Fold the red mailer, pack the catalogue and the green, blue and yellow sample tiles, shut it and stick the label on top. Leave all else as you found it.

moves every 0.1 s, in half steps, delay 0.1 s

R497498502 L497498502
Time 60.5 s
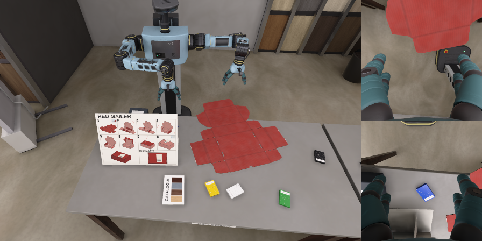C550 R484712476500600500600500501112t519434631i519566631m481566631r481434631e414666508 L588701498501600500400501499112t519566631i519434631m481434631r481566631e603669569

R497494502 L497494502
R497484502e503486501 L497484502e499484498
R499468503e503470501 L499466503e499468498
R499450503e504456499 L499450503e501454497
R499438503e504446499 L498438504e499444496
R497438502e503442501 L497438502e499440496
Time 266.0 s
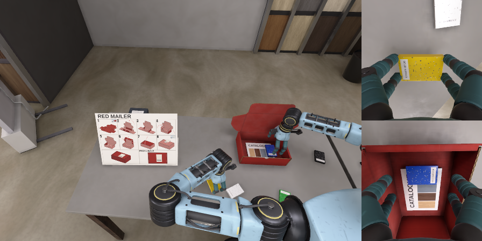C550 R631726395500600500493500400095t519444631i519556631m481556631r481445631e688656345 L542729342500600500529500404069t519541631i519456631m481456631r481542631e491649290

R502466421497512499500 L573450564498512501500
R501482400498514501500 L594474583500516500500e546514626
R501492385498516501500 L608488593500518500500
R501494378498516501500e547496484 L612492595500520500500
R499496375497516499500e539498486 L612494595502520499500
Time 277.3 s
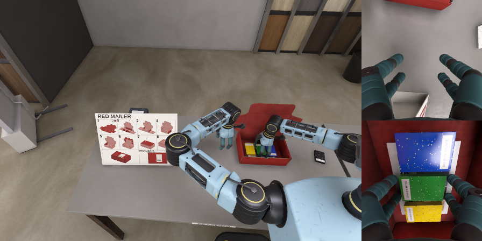C550 R616743397500600500493500400084t519450631i519551631m481551632r481452631e670666346 L556713389500600500507500400056t519536631i519464631m481464631r481536631e500651337

Rm500501500 Lt500496499i500504499m500504499r500496499
Lt500492499i500512498m500512498r500488498
Lt500497499i500505499m500505499r500495499
Lt500502500i500498500m500499500r500502500
Lt500504501i500495501m500495501
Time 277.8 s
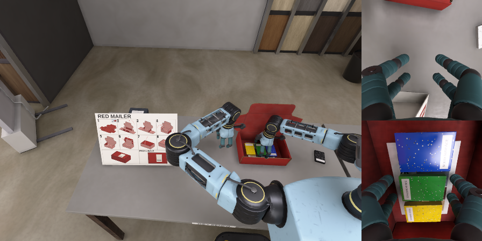C550 R616743397500600500493500400091t519446631i519554631m481554631r481446631e670666346 L556713389500600500507500400042t519530630i519472630m481472630r481528630e500651337

R501476497
R501434497e514464510
R503396498
R506376498
R524386493 L500494500
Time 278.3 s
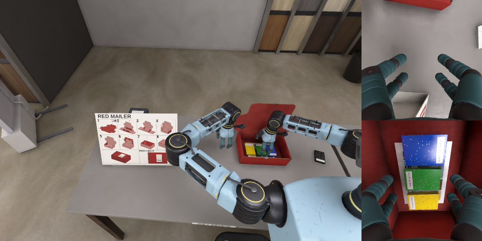C550 R616732397500600500493500400091t519446631i519554631m481554631r481446631e673662347 L556713389500600500507500400050t519533631i519467631m481467631r481533631e500651337

R553406488499502498500 L498488504
R584430484499506498500 L497482509500502500500
R606448481e596472477 L495480511
R618458477498508501500e604476467 L495478513
R622462477498508501500e599474464 L493476515501502502500
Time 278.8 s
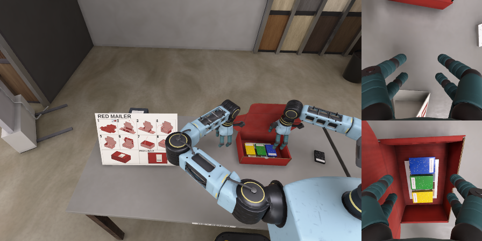C550 R630715395501600501490501400091t519446631i519554631m481554631r481446631e687653347 L555711391500600499506499400050t519533631i519467631m481467631r481533631e501650337

R624462475498508501500e596482453 L491476516
R625462477499508498500e590482448 L492476513
R625462477499508498500e582484446 L492476513502502499500
R625466477499508498500e577484442 L492478513
R613464485e559486452 L495478521500504493500
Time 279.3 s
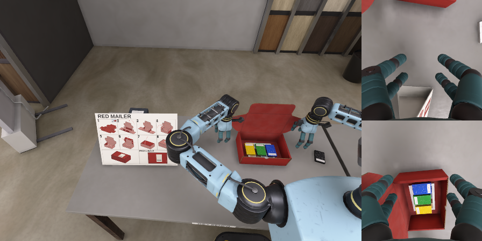C550 R656708391500600501484501401091t519446631i519554631m481554631r481446631e708649337 L554706394500600500505500400050t519533631i519467631m481467631r481533631e501648338

R597464504e538488467 L500478532500504483500
R571468529e510490490 L508478548499506464500
R546472556499496498500e483486517 L518480565499508442500
R525474575499490498500 L524482578501508427500
R513474586500488500500 L526482584500508420500
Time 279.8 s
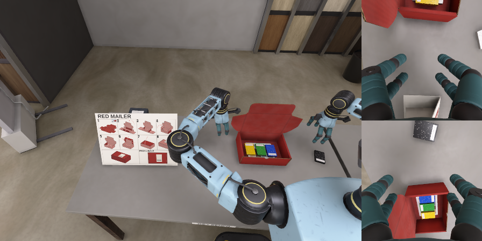C550 R673701395500600500484500401091t519446631i519554631m481554631r481446631e715646331 L556701403523597498500498400050t519533631i519467631m481467631r481533631e502649339

R510474588502488499500 L527482586501508417500
R511474587502488499500 L530482586501510417500
R512480570502490499500 L528486568500508430500
R507488542 L520492540501504456500
hold
